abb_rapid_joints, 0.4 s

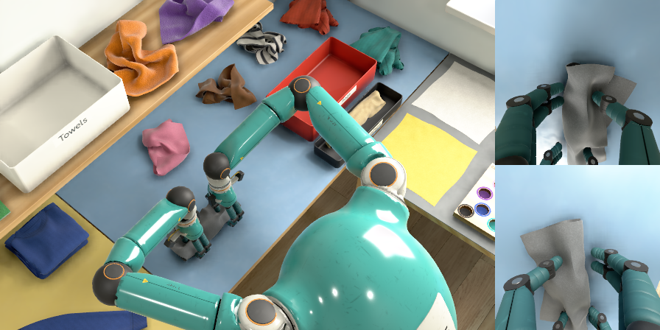R joints 118 47 -90 105 -86 75 83, 457 -37 20, -4 0 -100, -100 0 4, 42, tips 0 -31 146, 12 28 147, -12 28 147. L joints 117 56 -91 111 -87 73 79, 461 95 19, -2 -1 -100, 100 0 -2, 42, tips 0 31 145, 12 -28 146, -12 -28 146. Torso joints 356. Base. Camera -251 590 1614, 40 -41 -82, -75 -65 -4
T_ROB_R: MoveAbsJ [117.9,46.7,-90.1,105.2,-86.1,74.9,83.0], vmax, fine, tool0;
T_ROB_R: g_MoveTo 42.2;
T_ROB_R: Set_thumb [0.0,-31.4,145.6];
T_ROB_R: Set_index [11.5,27.8,146.7];
T_ROB_R: Set_middle [-11.5,28.0,146.9];
T_ROB_L: MoveAbsJ [116.5,56.4,-91.3,110.8,-87.4,73.4,79.2], vmax, fine, tool0;
T_ROB_L: g_MoveTo 41.7;
T_ROB_L: Set_thumb [0.0,31.0,144.9];
T_ROB_L: Set_index [11.5,-27.8,146.4];
T_ROB_L: Set_middle [-11.5,-27.9,146.5];
Set_torso [356.5];
Set_base [0.0,0.0,0.0];

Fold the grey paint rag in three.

T_ROB_R: MoveAbsJ [117.9,46.7,-90.1,105.1,-86.1,74.9,83.0], vmax, fine, tool0;
T_ROB_R: g_MoveTo 41.8;
T_ROB_R: Set_thumb [0.0,-30.5,145.6];
T_ROB_R: Set_index [11.5,28.3,146.7];
T_ROB_R: Set_middle [-11.5,28.3,146.8];
T_ROB_L: MoveAbsJ [116.5,56.4,-91.3,110.7,-87.4,73.4,79.1], vmax, fine, tool0;
T_ROB_L: g_MoveTo 25.9;
T_ROB_L: Set_thumb [0.0,21.8,143.9];
T_ROB_L: Set_index [11.5,-20.5,145.4];
T_ROB_L: Set_middle [-11.5,-20.5,145.4];
Set_base [-0.1,0.1,0.0];
